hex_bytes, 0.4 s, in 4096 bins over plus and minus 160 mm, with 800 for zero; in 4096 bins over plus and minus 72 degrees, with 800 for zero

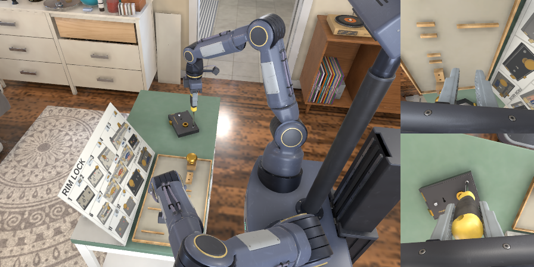R -8 766 1004, 0 100 -1, 17 -1 -99, 33. L -92 833 577, -9 86 51, -97 -19 14, 22. Base. Camera 948, 2 69 72, 100 -3 0

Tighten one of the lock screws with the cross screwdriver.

7EF80E8018147FAD8CFFE800800800800800800CCF800800800
